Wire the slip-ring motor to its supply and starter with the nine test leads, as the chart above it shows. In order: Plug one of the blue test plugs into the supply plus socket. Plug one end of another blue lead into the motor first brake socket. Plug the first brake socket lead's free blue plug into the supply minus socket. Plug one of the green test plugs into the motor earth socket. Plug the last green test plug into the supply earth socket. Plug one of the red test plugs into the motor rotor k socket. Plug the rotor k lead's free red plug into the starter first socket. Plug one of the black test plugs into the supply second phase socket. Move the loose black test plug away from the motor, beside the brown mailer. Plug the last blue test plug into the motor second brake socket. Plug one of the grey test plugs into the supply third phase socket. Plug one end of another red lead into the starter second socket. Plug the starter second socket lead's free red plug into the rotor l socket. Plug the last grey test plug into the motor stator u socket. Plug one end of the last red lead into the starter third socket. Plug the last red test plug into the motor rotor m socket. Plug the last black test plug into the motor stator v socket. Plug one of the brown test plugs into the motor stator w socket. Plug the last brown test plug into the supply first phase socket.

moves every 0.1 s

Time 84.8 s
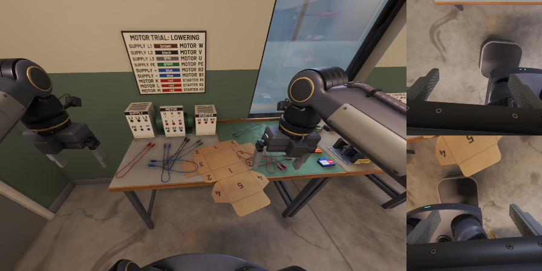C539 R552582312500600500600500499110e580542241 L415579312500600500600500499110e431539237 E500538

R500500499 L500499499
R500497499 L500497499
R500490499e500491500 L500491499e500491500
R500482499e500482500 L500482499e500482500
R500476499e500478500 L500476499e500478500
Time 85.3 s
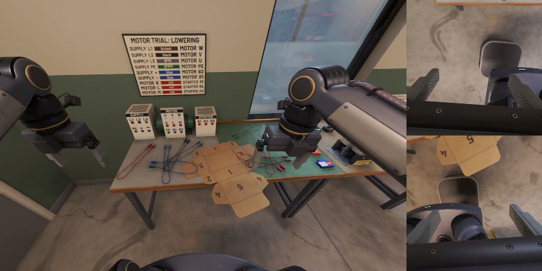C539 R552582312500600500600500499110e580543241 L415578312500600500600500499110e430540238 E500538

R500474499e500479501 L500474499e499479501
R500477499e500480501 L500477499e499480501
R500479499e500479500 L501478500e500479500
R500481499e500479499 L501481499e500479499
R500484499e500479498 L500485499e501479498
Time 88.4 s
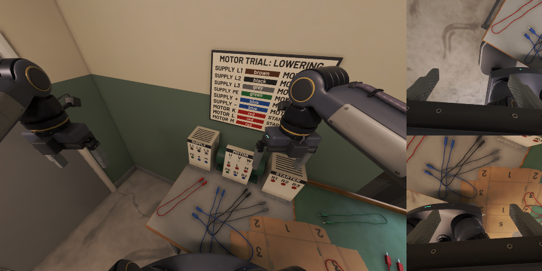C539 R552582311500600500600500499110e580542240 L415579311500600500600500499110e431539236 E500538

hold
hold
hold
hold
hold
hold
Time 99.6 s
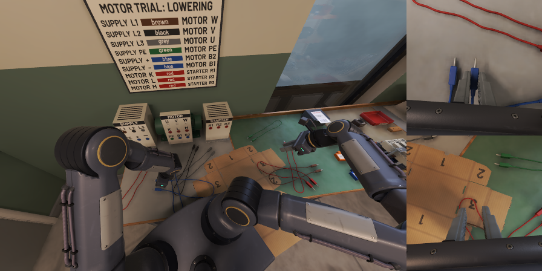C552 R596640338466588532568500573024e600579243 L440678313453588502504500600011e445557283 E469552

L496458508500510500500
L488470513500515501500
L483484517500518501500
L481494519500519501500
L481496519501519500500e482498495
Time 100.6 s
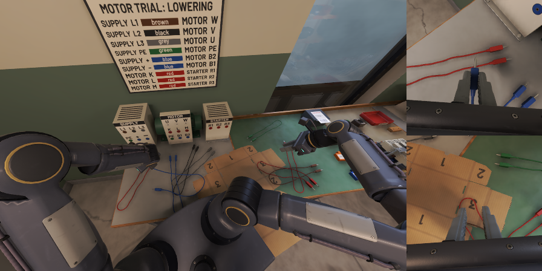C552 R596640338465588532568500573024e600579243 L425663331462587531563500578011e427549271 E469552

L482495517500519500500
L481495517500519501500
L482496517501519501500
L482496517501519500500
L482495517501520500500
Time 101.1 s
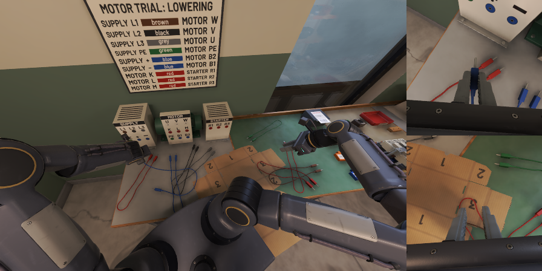C552 R596640338465588532568500573024e600579243 L415661341474587543586500551011e417550268 E469552

L482495517501520500500
L482496517501520500500
L483500519501519500500
L483505521501519500500
L487514523500513500500
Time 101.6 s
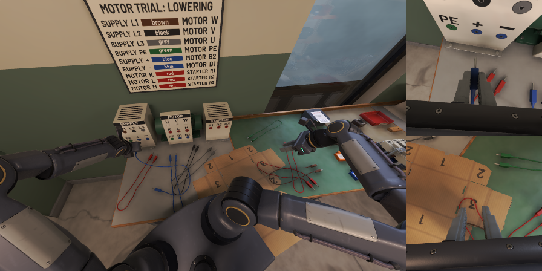C552 R596640338465588532568500573024e600579243 L406661351491586550598500518011e400558265 E469552

L491522524500506500500
L496519521
L498508515
R500499498 L499501508
hold
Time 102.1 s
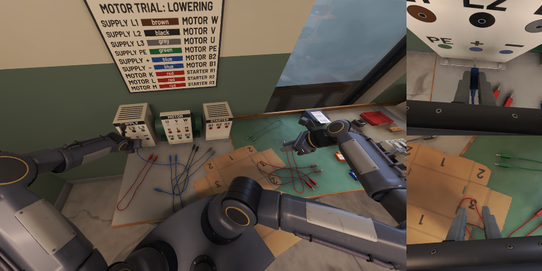C552 R596640338466588532568500573024e600579243 L404668361494586550599500513011e396568272 E469552

L500499500
L500499499
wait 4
L499499498
hold
L499499498
hold
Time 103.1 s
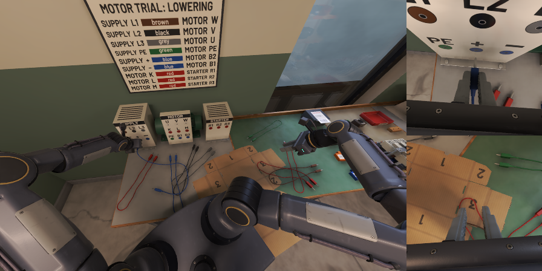C552 R596640338466588532568500573024e600579243 L404668361494586550599500513011e396568272 E469552

hold
L499499502500501500500
L499499505
L499499507
L499498509
L498499511
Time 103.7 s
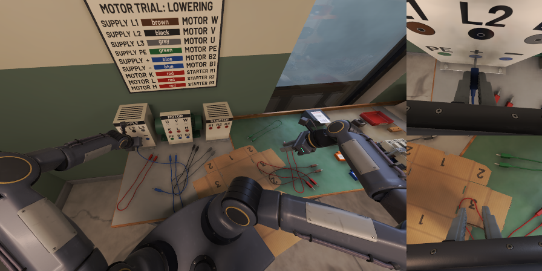C552 R596640338466588532568500573024e600579243 L403668364494586550599500512011e395570273 E469552

L498500512
L498499513
L498499515
L497499516
L497500518
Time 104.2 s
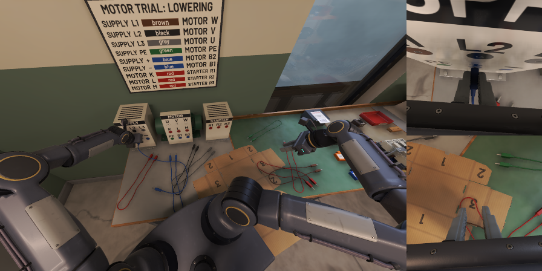C552 R596640338466588532568500573024e600579244 L403668369494587548599500512011e394574277 E469552

L497499515
hold
L498499511
L498499506
L499499502
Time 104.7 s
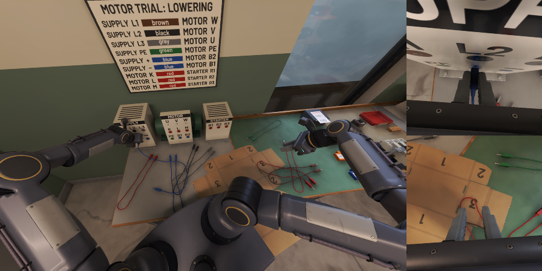C552 R596640339466588532568500573024e600579244 L403668370494588548599500512011e395574277 E469552

L500499498e499496496
L501499498e499498498
L501499498e500499499
Le500499499
hold
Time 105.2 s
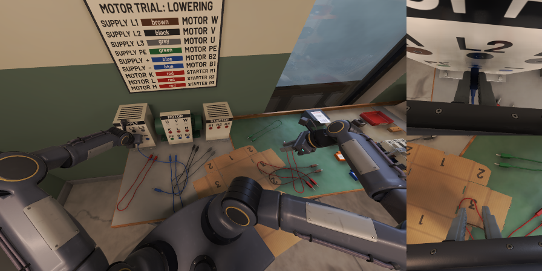C552 R596640338466588532568500573024e600579243 L403668368494586550599500512011e395573275 E469552

L500499498501500500513
hold
hold
hold
L499498498
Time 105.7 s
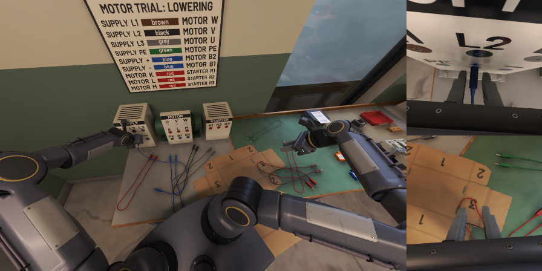C552 R596640338466588532568500573024e600579243 L403668368494586551599500512024e395572275 E469552

L500495496
L501489494
L502480489
L506474484
L519478482499501500500
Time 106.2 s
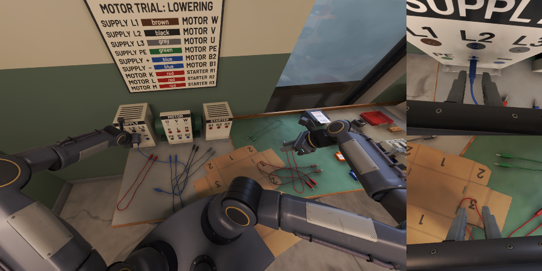C552 R596640338466588532568500573024e600579243 L405659363494586551599500512024e395566270 E469552

L534488482
L544500483e523483503
L547508484499500500500
L548511486
L549511486499501499500
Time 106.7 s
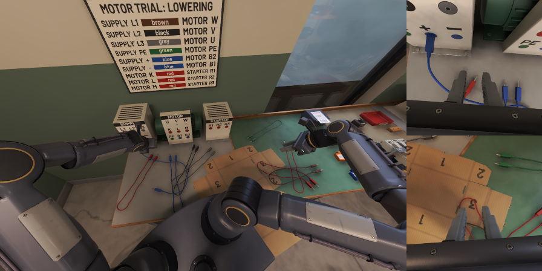C552 R596640338466588532568500573024e600579243 L429661355494587549599500511024e408558272 E469552

L548511486499501499500
L548512486498501500500
L547514487
L545516489499501500500
L534521494
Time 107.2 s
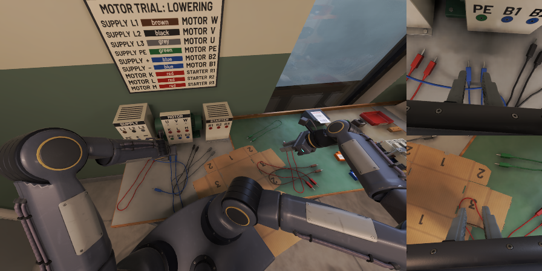C552 R596640338466588532568500573024e600579243 L454669349495588547600501509024e427556279 E469552

L522524500
L511521502500500499500e510515515
L503514502e502511510
L499507501e500506505
Le501502502
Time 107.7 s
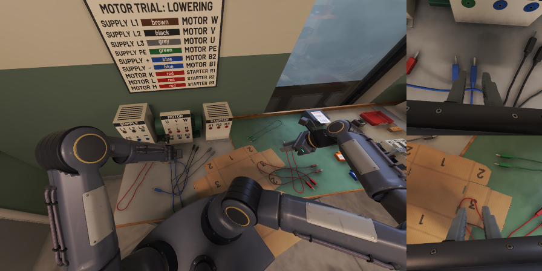C552 R596640338466588532568500573024e600579243 L458677350496588547600500509024e433562286 E469552

hold
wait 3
L499499500
hold
hold
hold
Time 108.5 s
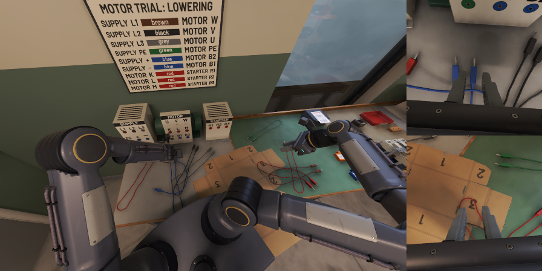C552 R596640338466588532568500573024e600579243 L458677350496588547600500509024e433562286 E469552

L500501500499500500497
L500504500497500500500
L499509502494500499500
L499514503493499499500
L499517502494499499500
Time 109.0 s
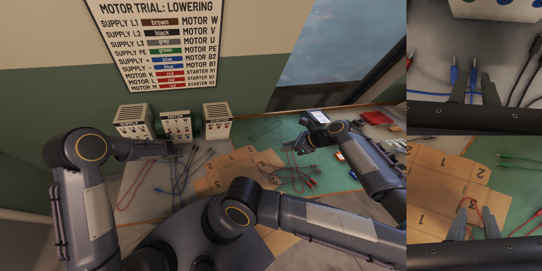C552 R596640338466588532568500573024e600579243 L458682352496592539599500510021e430566289 E469552

L500518500
L500515499
L500510499
L499505499500500500500
L499501499
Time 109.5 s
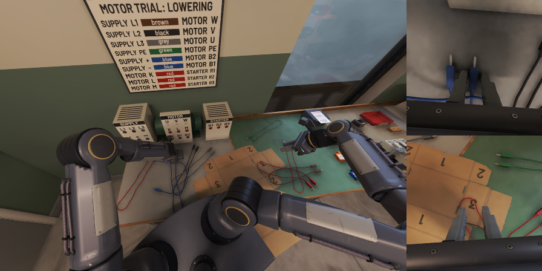C552 R596640338466588532568500573024e600579243 L458688352496592538600500510021e431571292 E469552

hold
L499500499500500500479
hold
hold
hold
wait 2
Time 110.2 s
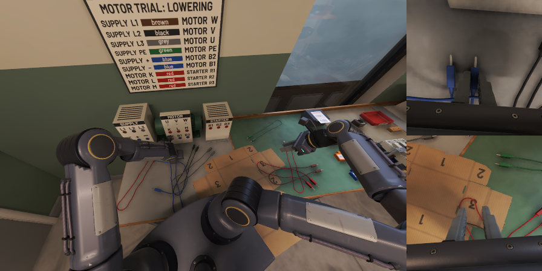C552 R596640338466588532568500573024e600579243 L458688352496593538600500510011e430571292 E469552

L499499499
L499494498
L500487497
L502474496
L505464498501500500500
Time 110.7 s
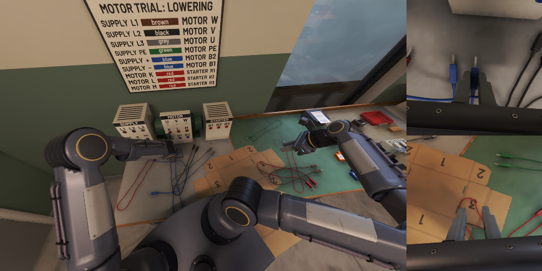C552 R596640338466588532568500573024e600579243 L458682351496592538599500510011e429567289 E469552

L513466511505499501500
L520476526508498501500
L517492534507499501500
L507505535504499500500
L500508527502500500500
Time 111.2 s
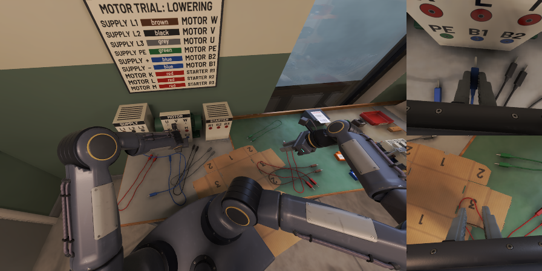C552 R596640338466588532568500573024e600579243 L464674365494589546599500512011e434568291 E469552

L498503517
L498500507
L499499502
hold
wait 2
L499500500499500500500
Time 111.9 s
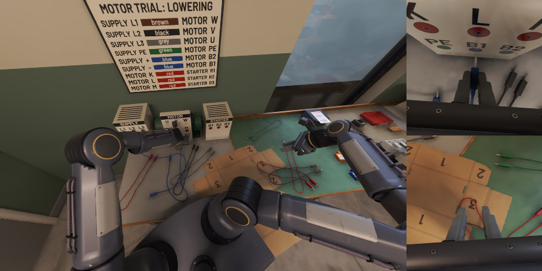C552 R596640338466588532568500573024e600579243 L464674369494588547599500512011e434571293 E469552

L499500501497500499500
L498499503495499499500
L498499504494499499500
L498499505496500499500
L499499506
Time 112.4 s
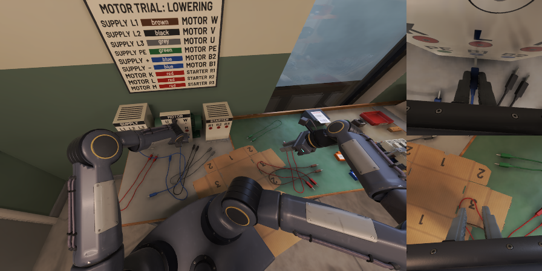C552 R596640338466588532568500573024e600579243 L464675371495592539599500512011e431575295 E469552

L498499507499500500500
L498499507
hold
L499500502501500500500
hold
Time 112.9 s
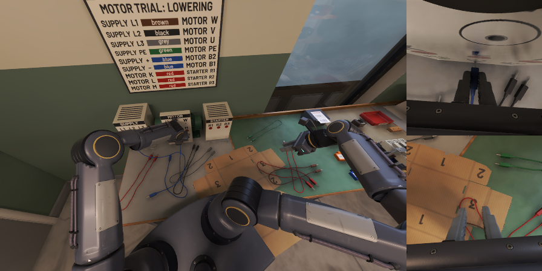C552 R596640338466588532568500573024e600579243 L464674374495592538599500512011e430577296 E469552

hold
L499500505
L498500509
L498500512
L497500515
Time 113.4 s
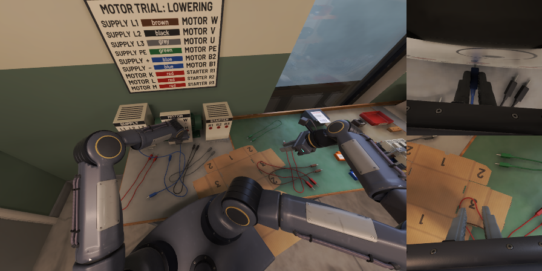C552 R596640338466588532568500573024e600579244 L463674376495593538599500512011e431579297 E469552

L497500518
L497500517
L497500518
L497500517
L497500513
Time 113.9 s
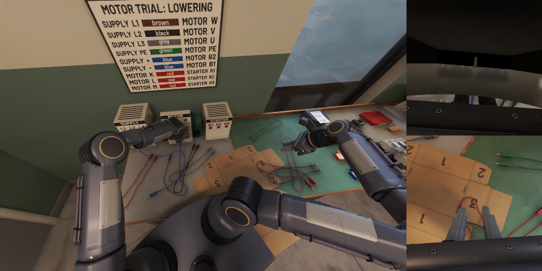C552 R596640339465588532568500573024e600579245 L463674378495594535599501512011e431582300 E469552

L498500508
L499500503e498496498
L499500500
L500500499
hold
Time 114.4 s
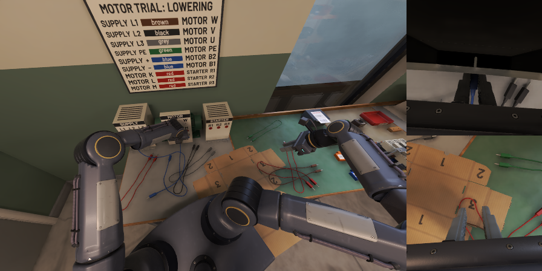C552 R596640338465588532568500573024e600579243 L463674376495592538599500512011e430579297 E469552

hold
L500500500501500500513
hold
hold
hold
hold
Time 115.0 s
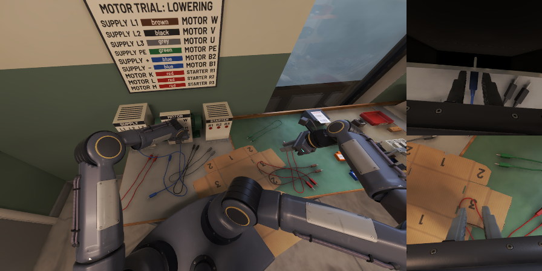C552 R596640338466588532568500573024e600579243 L463675376495592538599500512024e430580297 E469552

hold
L499498498
L500494496
L500488493
L500479486501501500500
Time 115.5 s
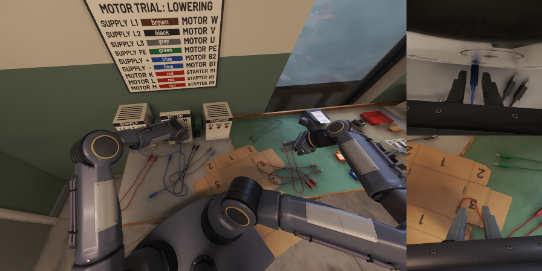C552 R596640338466588532568500573024e600579243 L463671374495592539599500512024e430577296 E469552

L498472479501502500500
L492478468501504500500
L484488458502507500500
L478498452503510500500
L476503452503510500500e480476471
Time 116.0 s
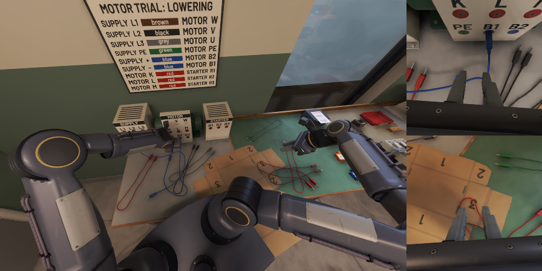C552 R596640338465588532568500573024e600579243 L456664355500590543600500500024e422561283 E469552

L477507454503510500500e484480474
L477513457503510500500e491484479
L482527471503508500500e499498498
L490539490501505500500
L497539510
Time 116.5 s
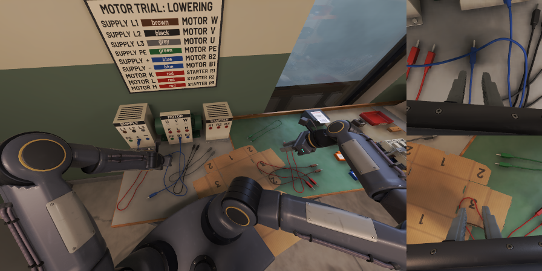C552 R596640338465588532568500573024e600579243 L448678341506589546599500487024e418559279 E469552

L499527523e505525524
L501514521e511514516
L502505515e511506509
L501500507e507501504
hold
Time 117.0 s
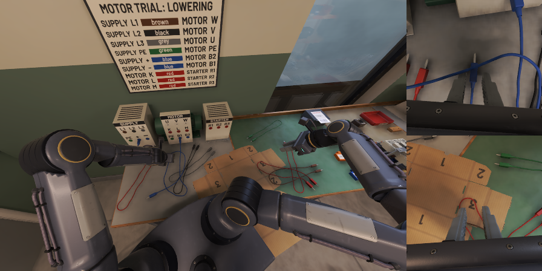C552 R596640338466588532568500573024e600579243 L448683349506588546599500487024e421566286 E469552

hold
hold
L500498502501500500497
L501498506
L501504505
L500510503
